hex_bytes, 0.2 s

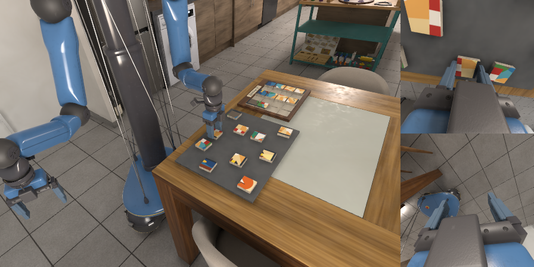R -522 597 421, 0 100 0, -87 0 -49, 94. L 11 663 805, 0 100 0, -60 0 -80, 49. Base. Camera 1452, -5 64 77, 100 8 0

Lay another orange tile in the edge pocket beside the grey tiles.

8008008008008008000008067FC7FB8008008009E3800800800
